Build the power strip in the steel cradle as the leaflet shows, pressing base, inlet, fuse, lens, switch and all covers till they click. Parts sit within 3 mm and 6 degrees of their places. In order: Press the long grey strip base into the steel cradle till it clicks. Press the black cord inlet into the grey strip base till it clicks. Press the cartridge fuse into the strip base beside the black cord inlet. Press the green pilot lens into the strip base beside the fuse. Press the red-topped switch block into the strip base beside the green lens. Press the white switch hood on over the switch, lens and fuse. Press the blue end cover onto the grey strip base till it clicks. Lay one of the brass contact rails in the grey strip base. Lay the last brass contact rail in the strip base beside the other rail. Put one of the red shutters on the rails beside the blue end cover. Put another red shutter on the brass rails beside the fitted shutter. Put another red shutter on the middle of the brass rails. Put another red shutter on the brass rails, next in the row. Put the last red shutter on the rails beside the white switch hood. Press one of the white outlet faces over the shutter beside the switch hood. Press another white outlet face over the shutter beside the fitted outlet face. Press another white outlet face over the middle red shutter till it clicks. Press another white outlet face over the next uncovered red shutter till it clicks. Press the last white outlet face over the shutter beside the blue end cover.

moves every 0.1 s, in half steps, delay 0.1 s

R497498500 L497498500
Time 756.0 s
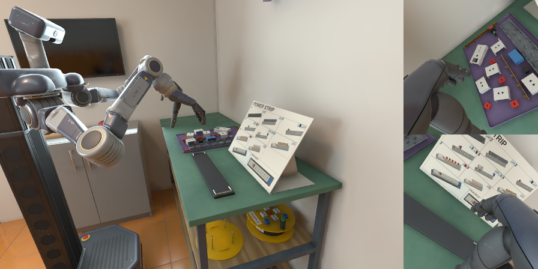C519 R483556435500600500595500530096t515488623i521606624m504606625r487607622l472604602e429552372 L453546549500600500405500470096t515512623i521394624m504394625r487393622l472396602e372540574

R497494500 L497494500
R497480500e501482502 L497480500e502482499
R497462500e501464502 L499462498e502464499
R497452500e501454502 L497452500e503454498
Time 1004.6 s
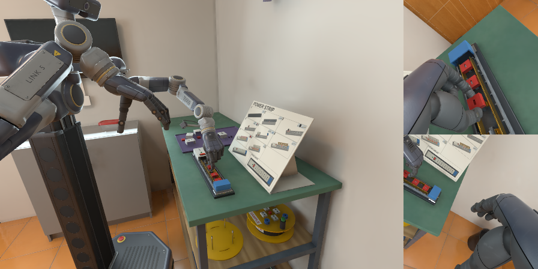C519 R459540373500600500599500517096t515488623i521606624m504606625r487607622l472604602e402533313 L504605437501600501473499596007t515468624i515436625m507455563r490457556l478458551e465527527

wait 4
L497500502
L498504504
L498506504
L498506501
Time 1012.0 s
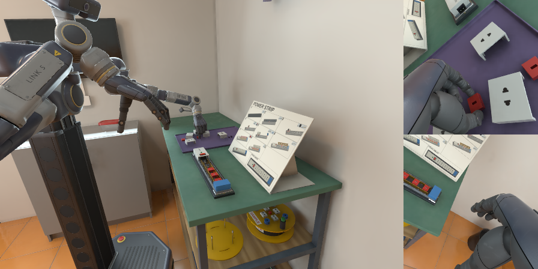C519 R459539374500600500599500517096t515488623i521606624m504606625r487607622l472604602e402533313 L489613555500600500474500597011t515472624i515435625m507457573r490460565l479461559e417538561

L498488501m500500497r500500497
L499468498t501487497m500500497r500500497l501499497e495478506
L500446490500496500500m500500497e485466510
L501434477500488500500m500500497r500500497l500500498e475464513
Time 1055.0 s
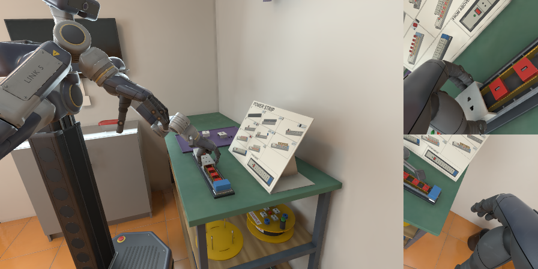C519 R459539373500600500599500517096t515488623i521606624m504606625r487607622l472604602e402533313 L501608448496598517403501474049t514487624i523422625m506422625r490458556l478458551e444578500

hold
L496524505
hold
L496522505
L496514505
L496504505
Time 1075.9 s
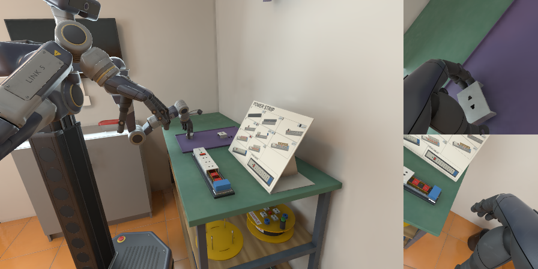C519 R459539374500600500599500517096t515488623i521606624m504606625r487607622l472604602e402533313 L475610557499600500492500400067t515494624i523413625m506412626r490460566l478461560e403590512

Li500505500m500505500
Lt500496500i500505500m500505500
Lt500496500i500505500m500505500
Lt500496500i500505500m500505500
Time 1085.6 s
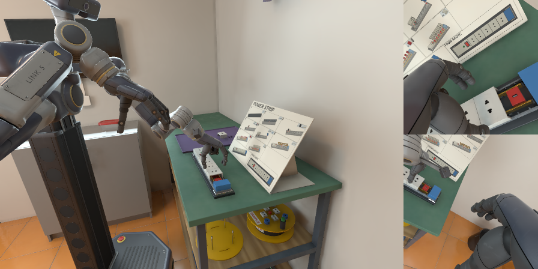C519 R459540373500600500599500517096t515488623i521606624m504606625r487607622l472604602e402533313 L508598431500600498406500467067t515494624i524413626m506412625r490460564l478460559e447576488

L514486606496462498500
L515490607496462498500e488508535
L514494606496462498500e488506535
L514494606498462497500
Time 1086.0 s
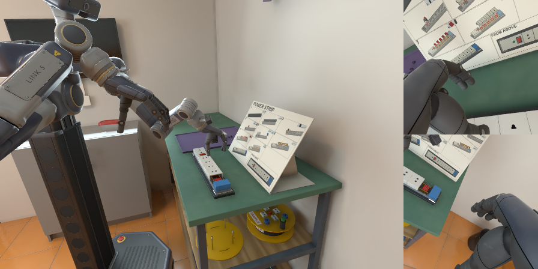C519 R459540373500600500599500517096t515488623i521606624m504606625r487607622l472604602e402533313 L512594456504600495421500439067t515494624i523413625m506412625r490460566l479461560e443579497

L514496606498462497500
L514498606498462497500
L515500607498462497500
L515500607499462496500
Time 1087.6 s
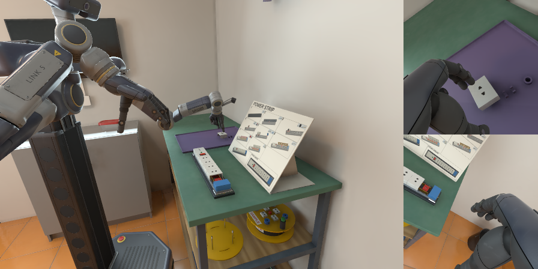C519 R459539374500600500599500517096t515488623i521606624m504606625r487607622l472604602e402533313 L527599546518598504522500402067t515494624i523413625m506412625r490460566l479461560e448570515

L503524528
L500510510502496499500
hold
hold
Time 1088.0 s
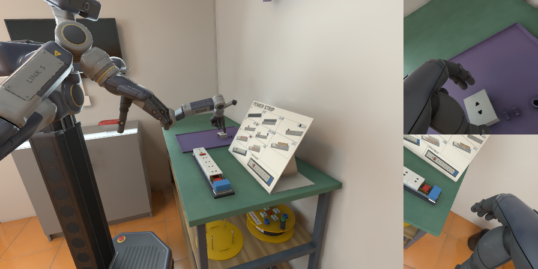C519 R459540374500600500599500517096t515488623i521606624m504606625r487607622l472604602e402533313 L528603552519598506529500404067t515494624i523413625m506412625r490460566l479461560e449569516

hold
hold
L499500498
L498500497
hold
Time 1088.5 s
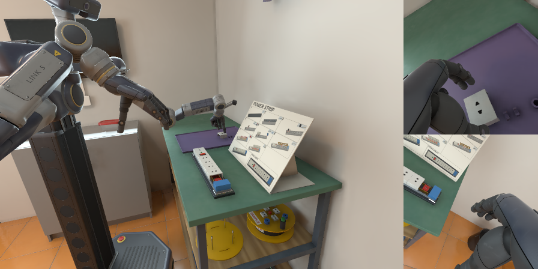C519 R459540374500600500599500517096t515488623i521606624m504606625r487607622l472604602e402533313 L528603551519598506529500404067t515494624i523413625m506412625r490460566l479461560e448569515

hold
hold
L498518501499500498500
L498536501
L497536500
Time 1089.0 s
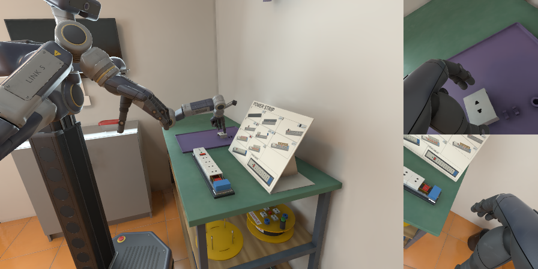C519 R459540374500600500599500517096t515488623i521606624m504606625r487607622l472604602e402533313 L528606551520598506529500404067t515494624i523413625m506412625r490460566l479461560e448570515

L500524500
L498512501
hold
L497500500
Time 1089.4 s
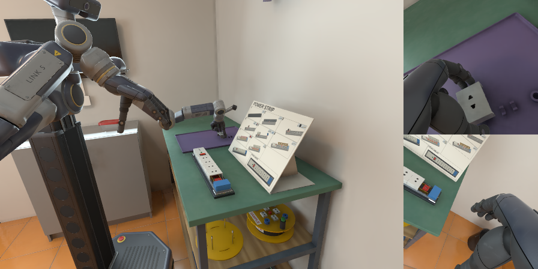C519 R459540374500600500599500517096t515488623i521606624m504606625r487607622l472604602e402533313 L528610551520598506529500404067t515494624i523413625m506412625r490460566l479461560e447570514

hold
Lt500496500i500504500m500504500
L498498501t500495500m500505500
Li500504500m500505500
Lt500496500i500505500m500505500
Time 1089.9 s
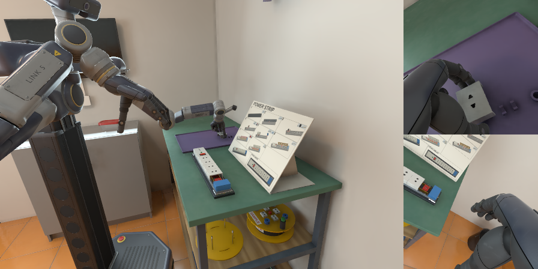C519 R459540374500600500599500517096t515488623i521606624m504606625r487607622l472604602e402533313 L528610551520598506529500404061t515492624i523416625m506415625r490460566l479461560e447571514

Lt499496500i500505500m500505500
Lt499496500i500505500m500505500
Lt500501500i501500500m500502500
Lt501485498i500506499m500507498r500500499l500500499
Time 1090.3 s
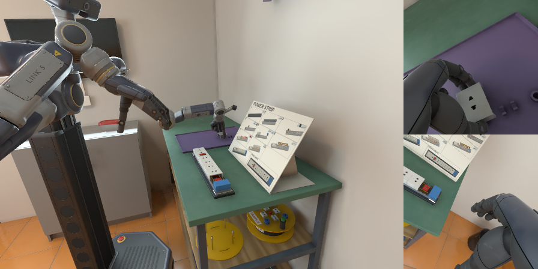C519 R459540374500600500599500517096t515488623i521606624m504606625r487607622l472604602e402533313 L528610551520598506529500404054t515489625i523420626m506420626r490460566l479461560e447570514

Lt503469494i499514498m500514496r500500497l500500497
Lt504458488i498520496m500519494l501500497
L497496500i498520496r500500497
L496480498500502500500t503458487i498523495m499522493r500500497l501499497
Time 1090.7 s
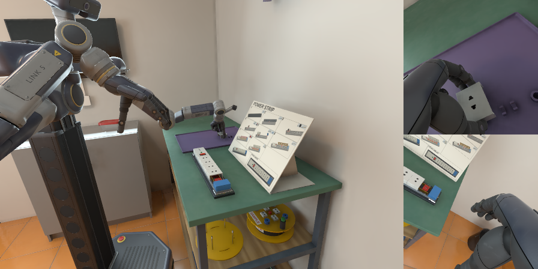C519 R459540374500600500599500517096t515488623i521606624m504606625r487607622l472604602e402533313 L528610551520598506529500404050t516486624i524421625m506421625r490460563l479461557e447571514

L493464493500504500500
L483460473500512500500r500500497l500500498
L477468457500516500500r500500497l500500498
L482480468500512500500
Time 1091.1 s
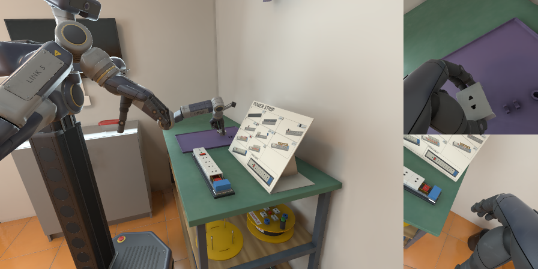C519 R459540374500600500599500517096t515488623i521606624m504606625r487607622l472604602e402533313 L526603547520598504523500403050t515486624i524421625m506421625r491460560l479461554e444574514

hold
Lr499499499l500499498
hold
hold
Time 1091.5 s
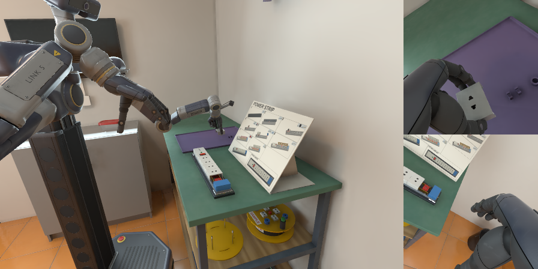C519 R459540374500600500599500517096t515488623i521606624m504606625r487607622l472604602e402533313 L524602544520598504519500402050t515486624i524421625m506421625r490460558l479460552e443574514

Lr500499499l500499499
L495488486500504500500
L494470460500514500500
L492464434500522500500r500498499e491510494
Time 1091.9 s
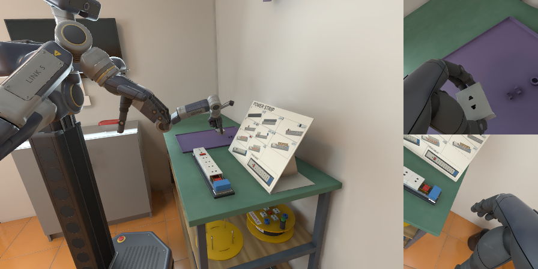C519 R459539374500600500599500517096t515488623i521606624m504606625r487607622l472604602e402533313 L524601543520598504518500402050t515486624i524421625m506421625r490459557l478459551e443574514

L490470414499530498500e486514490
L486480402500534500500
L487484399500534500500
L488488400500534500500
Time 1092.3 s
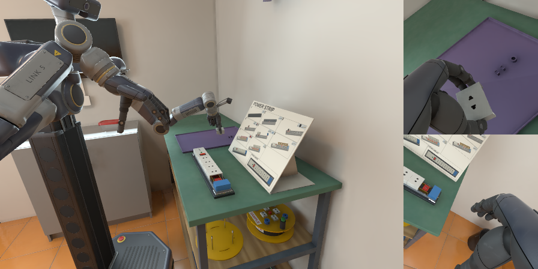C519 R459539374500600500599500517096t515488623i521606624m504606625r487607622l472604602e402533313 L522595525521598499497500400049t515486624i524421625m506421625r490457556l478459551e440578511

L487492399500534500500
L487492399500534500500
L490492399499534498500e497506485
L490494399497536500500e501504487
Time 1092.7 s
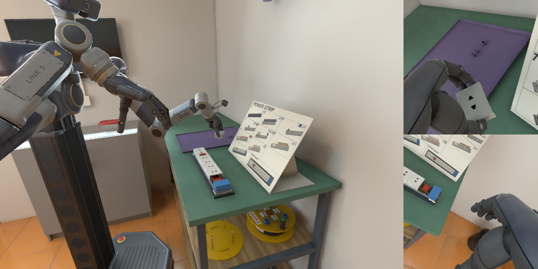C519 R459540373500600500599500517096t515488623i521606624m504606625r487607622l472604602e402533313 L519592500521598494469501405049t515486624i524421625m506421625r490457556l478459551e437581505

L487496399498536501500e503502483
L487496399500534500500e506500481
L488496400499534498500
L490496399499534498500
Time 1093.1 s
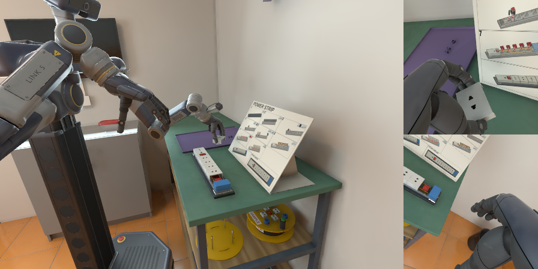C519 R459539373500600500599500517096t515488623i521606624m504606625r487607622l472604602e402533313 L517592480518598489448501415049t515486624i524421625m506421625r490457556l478459551e438581502

L489498398500534500500
L488498400500536500500
L488500400497536500500
L488502400497534500500e519488479
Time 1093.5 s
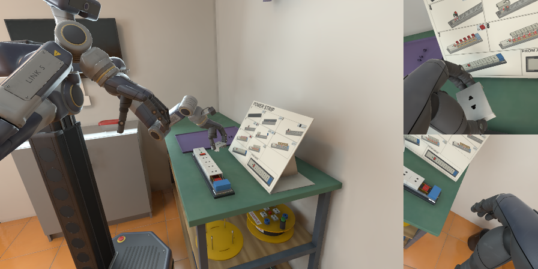C519 R459540373500600500599500517096t515488623i521606624m504606625r487607622l472604602e402533313 L515591457515598485427501432049t515486624i524421625m506421625r490457556l478459551e440580497

L488502400500534500500
L488502400500534500500
L487506399499536498500
L489512405497534500500
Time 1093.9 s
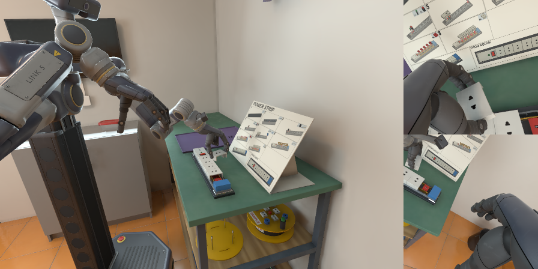C519 R459540373500600500599500517096t515488623i521606624m504606625r487607622l472604602e402533313 L512592432510598481410501456049t515486624i524421625m506421625r490457556l478459551e445577489

L491518418497528500500
L493526441499520498500
L495534469500512500500e499500496
L497528490e498502504
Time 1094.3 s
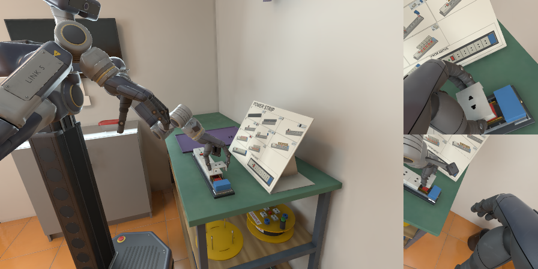C519 R459540373500600500599500517096t515488623i521606624m504606625r487607622l472604602e402533313 L510597416507598479404501472049t515486624i524421625m506421625r490457556l478459551e446576485

L499512498497502500500
hold
hold
hold
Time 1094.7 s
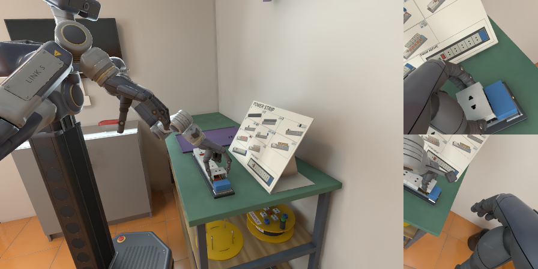C519 R459540373500600500599500517096t515488623i521606624m504606625r487607622l472604602e402533313 L510600415506597478403500475049t515486624i524421625m506421625r490457556l478459551e446576485

hold
L498500504
hold
L498498504
hold
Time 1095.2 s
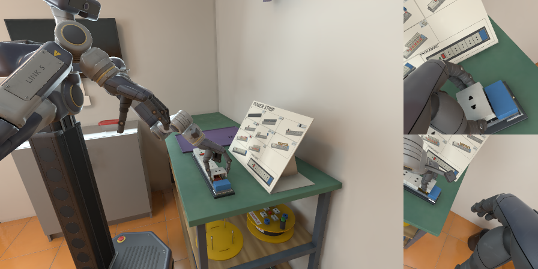C519 R459540373500600500599500517096t515488623i521606624m504606625r487607622l472604602e402533313 L510600415506597478403500475049t515486624i524421625m506421625r490457556l478459551e446576486

hold
hold
L500500500515500504500
L500504497526500506500
L499504496518500504500
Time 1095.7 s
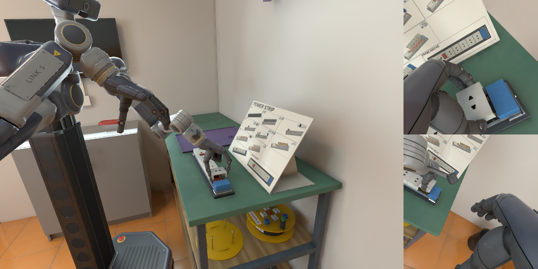C519 R459539373500600500599500517096t515488623i521606624m504606625r487607622l472604602e402533313 L510601415504599486403500475049t515486624i524421625m506421625r490457556l478459551e447575484

L499506498507500503500
hold
L497500502
L497500500
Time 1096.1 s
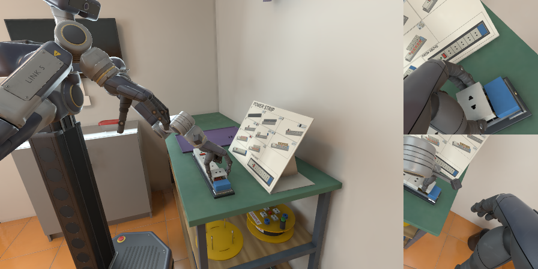C519 R459540373500600500599500517096t515488623i521606624m504606625r487607622l472604602e402533313 L510602415502600491403500475049t515486624i524421625m506421625r490457556l478459551e449573481

L500500497
L499498498496500498500
L497500502490500497500
L496502505488500496500
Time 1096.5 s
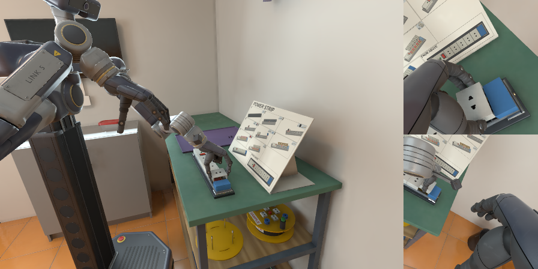C519 R459540373500600500599500517096t515488623i521606624m504606625r487607622l472604602e402533313 L510602414503599489403500475049t515486624i524422625m506421625r490457556l478459551e449573481

L499502506488500496500
L498502504489500498500
L498504504490500497500
L498504504
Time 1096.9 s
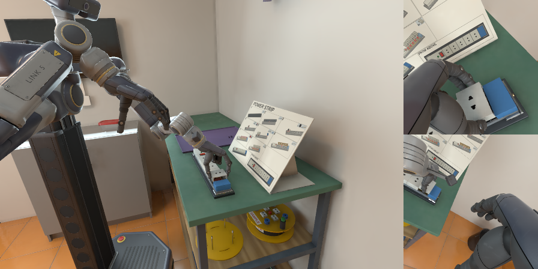C519 R459540373500600500599500517096t515488623i521606624m504606625r487607622l472604602e402533313 L510603415505598481403500475049t515486624i524422625m506421625r490457556l478459551e446576484

L498504504
hold
hold
hold
L497504502
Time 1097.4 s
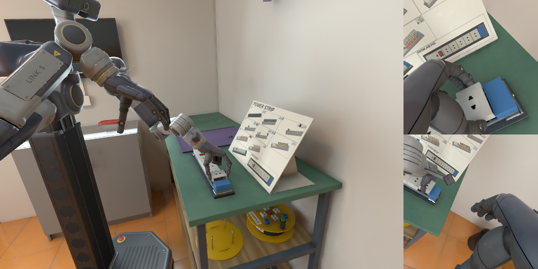C519 R459540373500600500599500517096t515488623i521606624m504606625r487607622l472604602e402533313 L510604415506598480403500475049t515486624i524422625m506421625r490457556l478459551e445577485

L497508502499498498500
L497508502
L498506501
L498508501
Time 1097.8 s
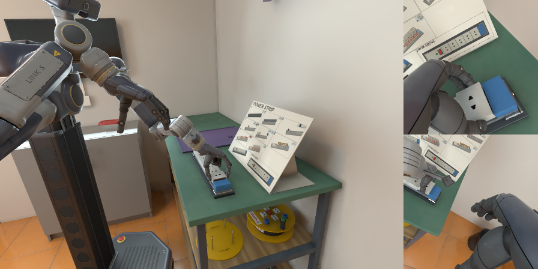C519 R459540373500600500599500517096t515488623i521606624m504606625r487607622l472604602e402533313 L510605415507598479403501474049t515486624i524422625m506421625r490457556l478459551e444578486

L498508501
hold
L500500503
hold
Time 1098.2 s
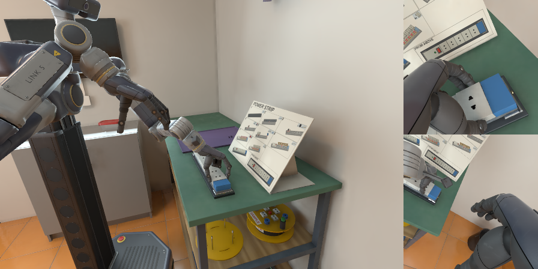C519 R459540373500600500599500517096t515488623i521606624m504606625r487607622l472604602e402533313 L510607415506598479403501474049t515486624i524422625m506422625r490457556l478459551e444578486

hold
L500504503
L500510503
L498514501
L498520501t505458486m500521494
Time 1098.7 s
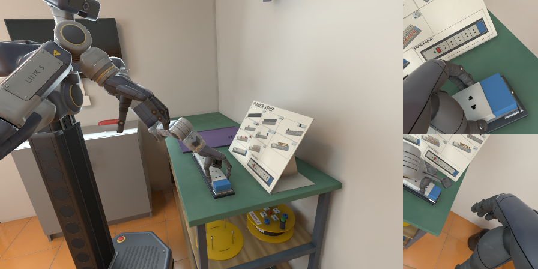C519 R459539373500600500599500517096t515488623i521606624m504606625r487607622l472604602e402533313 L510607415507597479403501474049t515486624i524422625m506422625r490457556l478459551e443578486

L500524500
L500526500
Lt503457487i498521496
hold
hold
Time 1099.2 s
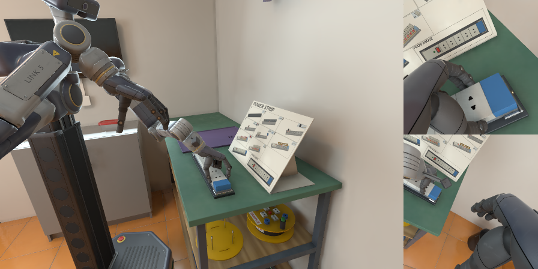C519 R459539374500600500599500517096t515488623i521606624m504606625r487607622l472604602e402533313 L510608415507597478403501474049t515487624i524423625m506423625r490457556l478459551e443578486

hold
L498514501
L497504502
L497498502
L497492502
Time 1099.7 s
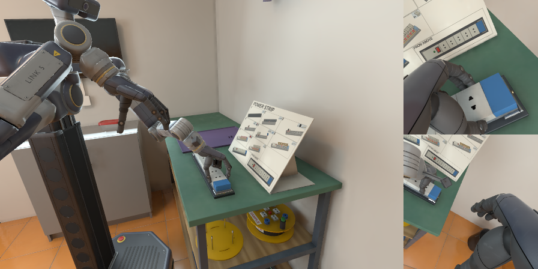C519 R460540373500600500599500517096t515488623i521606624m504606625r487607622l472604602e402533313 L510608415506598479403501474049t515487624i524422625m506422625r490457556l478459551e443578486

hold
hold
Lt502467493i499516497m499516496
Lt501489499i500506499m500506499
Lt500501500i500499500m500499500
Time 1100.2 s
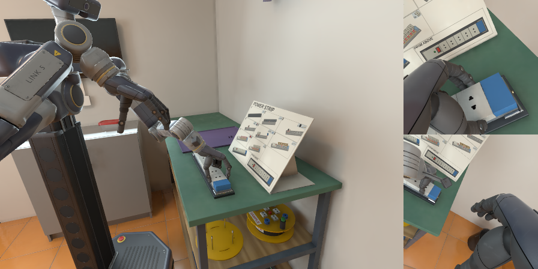C519 R460540373500600500599500517096t515488623i521606624m504606625r487607622l472604602e402533313 L510607415506598479403501474050t515487624i524422626m506422626r490457556l478459551e443578486

Lt500502500i500498500m500498500
Lt500503500i500497500m500497500
Lt500503500i500496500m500496500
Lt500507500i500492500m500493500r500502504l500500503
